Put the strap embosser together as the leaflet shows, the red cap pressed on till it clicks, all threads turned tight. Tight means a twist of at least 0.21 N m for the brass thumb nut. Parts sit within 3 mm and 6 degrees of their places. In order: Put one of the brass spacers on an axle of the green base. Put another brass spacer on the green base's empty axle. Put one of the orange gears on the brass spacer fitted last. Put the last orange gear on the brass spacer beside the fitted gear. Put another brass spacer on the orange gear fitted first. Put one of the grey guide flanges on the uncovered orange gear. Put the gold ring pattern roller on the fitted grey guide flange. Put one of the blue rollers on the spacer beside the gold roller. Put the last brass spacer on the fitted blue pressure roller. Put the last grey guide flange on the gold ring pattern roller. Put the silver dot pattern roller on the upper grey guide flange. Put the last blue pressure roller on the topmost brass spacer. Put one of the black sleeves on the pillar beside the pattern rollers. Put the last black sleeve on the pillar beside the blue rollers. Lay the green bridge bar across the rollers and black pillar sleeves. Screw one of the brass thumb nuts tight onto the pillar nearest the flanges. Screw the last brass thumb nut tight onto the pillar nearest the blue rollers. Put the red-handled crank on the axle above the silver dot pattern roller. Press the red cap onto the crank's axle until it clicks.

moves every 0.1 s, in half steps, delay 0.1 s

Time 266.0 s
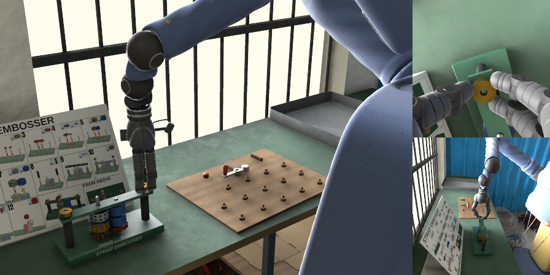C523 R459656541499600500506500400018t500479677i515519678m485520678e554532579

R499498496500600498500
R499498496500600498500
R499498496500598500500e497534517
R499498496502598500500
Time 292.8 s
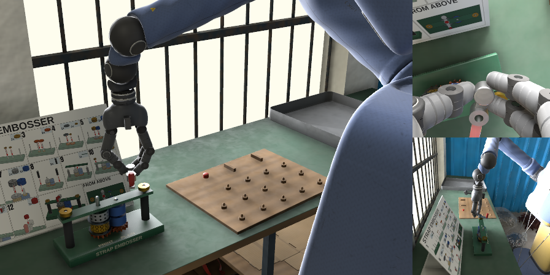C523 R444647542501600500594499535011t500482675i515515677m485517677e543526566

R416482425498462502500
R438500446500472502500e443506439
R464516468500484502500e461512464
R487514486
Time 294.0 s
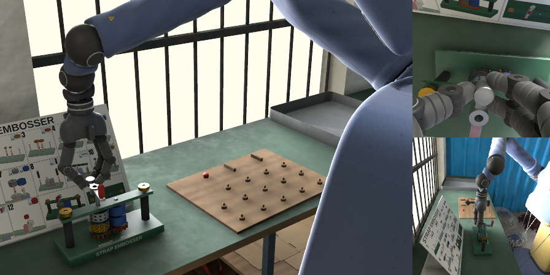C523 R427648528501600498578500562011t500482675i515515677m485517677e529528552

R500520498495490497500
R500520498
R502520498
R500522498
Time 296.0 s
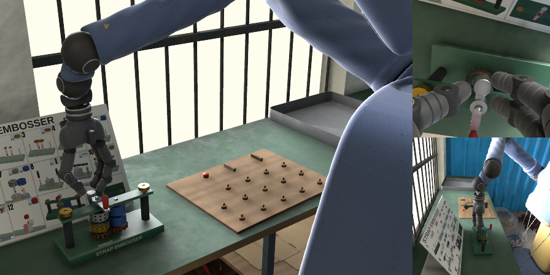C523 R426652528504600496574500567025t500476676i515522678m485523678e528530552

Rt500499500i500502500
hold
hold
R502498500
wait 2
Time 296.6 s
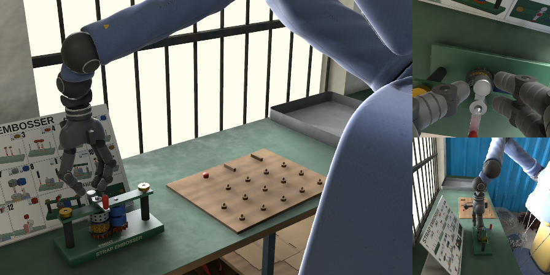C523 R427652528504600496574500567026t500475676i515524678m485524678e528529552

hold
Rt500496501i500503501m500503501
Rt500481506i500519505m500519505
Rt500460506i500537505m500537505
Rt500447501i500554501m500554501
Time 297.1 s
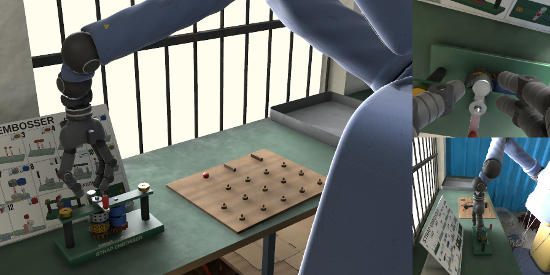C523 R427652528504600496574500567079t500447683i515549684m485549683e528529552

Rt500452495i500549496m500549496
Ri500532494m500532494
Rt500489497
Rt500496498
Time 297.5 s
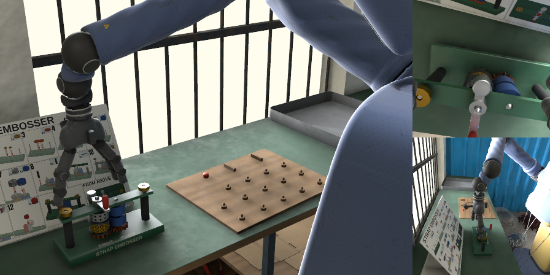C523 R427652528504600496574500567152t500410678i515590678m485590678e528529552

hold
R502488498t500506499i500492500m500492500
R504470499t500511499i500488500m500488500
R509460507t500511500i500489500m500489500
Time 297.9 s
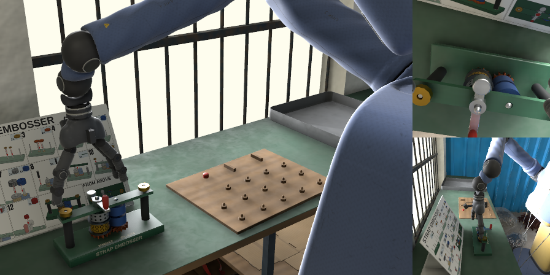C523 R427648529504600496574500567140t500418677i515580679m485580678e529528552

R517460515t500509499i500490499m500489499
R524474522500502500500t500507500i500489500m500489500
R528488530t500506500i500489500m500489500
R530500533t500506500i500488500m500488500
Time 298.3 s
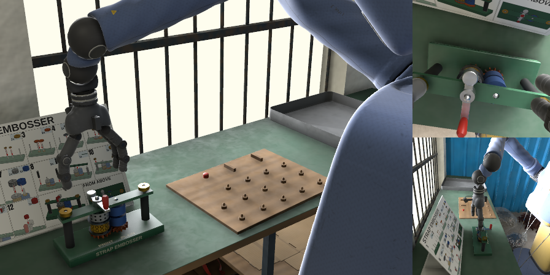C523 R431644533503600496574500567121t500426677i515569678m485569678e534524555

R530506531t500507500i500489500m500488500
R532508531502502500500t500507500i500489500m500488500
R531510529t500508500i500488500m500488500
R529510529t500509500i500488500m500488500
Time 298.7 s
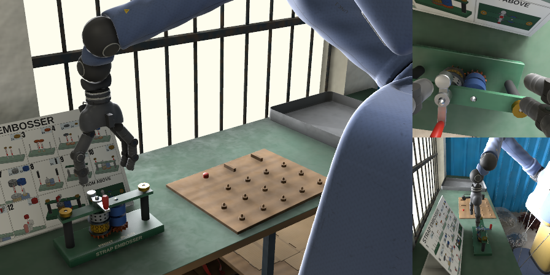C523 R439647541503600497575500566095t500436677i515554678m485553678e540524561

R529510529t500509500i500488496m500488494
R530508531500502500500t500509500i500488490m500488489
R529510529t500509500i500487483m500487483
R530510531502502500500t500509500i500489486m500489488
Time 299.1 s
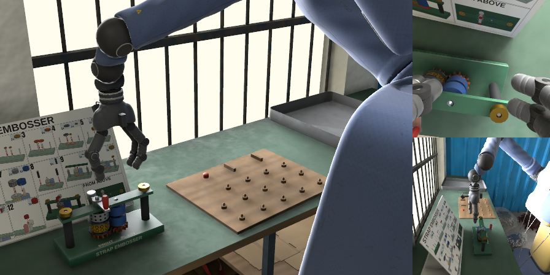C523 R445649549503600497576500565066t500447677i515536665m485535664e546524567

R529510529t500511493i500490492m500490493
R529510529t500512488i500490498m500490498
R530510531500502502500t500512484i500494499m500494499
R532510531t500512488i500494500m500494500e526502522
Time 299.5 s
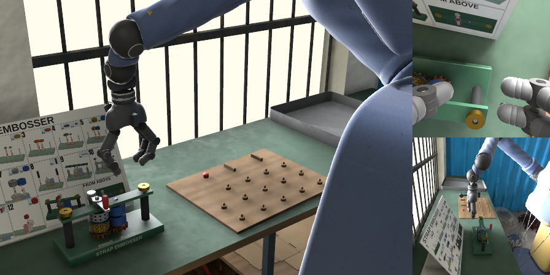C523 R451652556502600497576500564041t500463663i515526660m485526660e551525573

R532510531t500509493i500496500e522502519
R529508529t500507498
R529510529502502500500t500505500
R529510529t500505500
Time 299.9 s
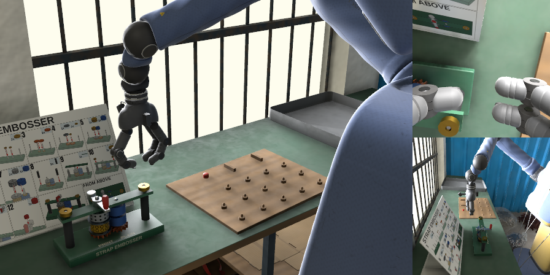C523 R457654562502600498577500564029t500471659i515523660m485523660e557525577

R529508529t500504499i500499499m500499499
R530508531t500504499i500497499m500497499
R529510529500502500500t500500499i500499500m500499500
R530510531t500502499i500498499m500498499
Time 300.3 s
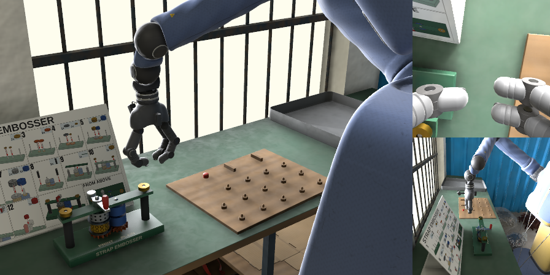C523 R464657570502600497578500563024t500475658i515521660m485521660e563526582

R530510531502502502500t500501500i500501500m500502500
R529510529t500501501
R531510529
R529510529
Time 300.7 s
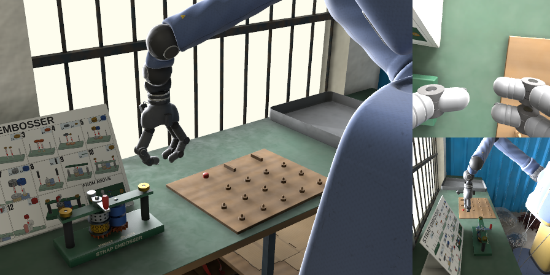C523 R470659576501600498578500563024t500476658i515522660m485522660e570527586

R530510531
R529508529500502500500
R529508529e530528531
R529510529502502500500e530534533
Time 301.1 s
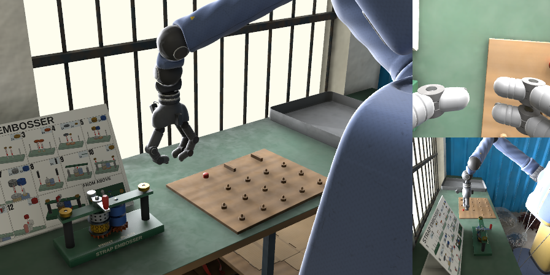C523 R476661583501600498579500562024t500476659i515522660m485523660e576529591

R530510531e529526527
R530508531e525514518
R530508531502502500500e525510516
R529510529e528520521
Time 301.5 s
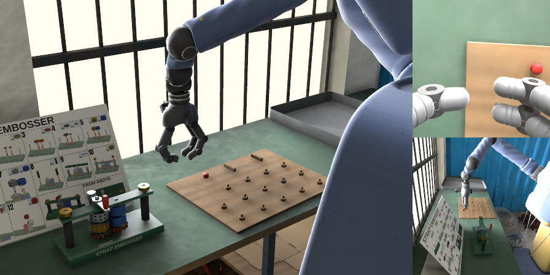C523 R483664591501600499579500561024t500476659i515522660m485523660e582533595

R529510529e534534531
R529510529e534538531
R530510531502502500500e532526523
R529508529e529514515
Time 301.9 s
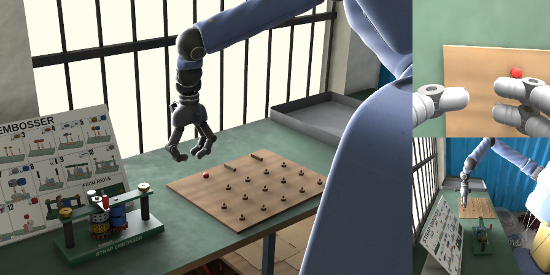C523 R489667597501600499580500560024t500476659i515522660m485523660e590538601

R529508529e529510513
R529510529e524512512
R530514531500502500500e529522517
R525518526500502502500e531540525
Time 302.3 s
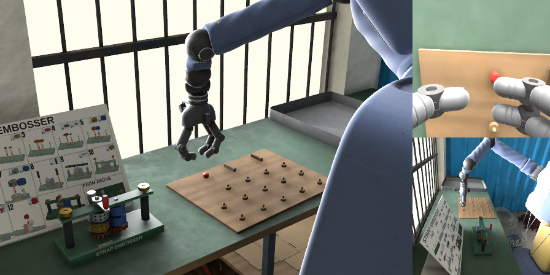C523 R495670604500600499580500560024t500476659i515522660m485523660e596541603

R517524517e521548525
R510522508502500500500e507534515
R502510500
hold
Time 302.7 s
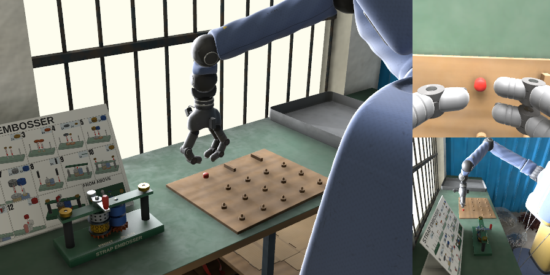C523 R498674607500600500580500560024t500476659i515522660m485523660e599547606

hold
hold
R502518498
R502538498
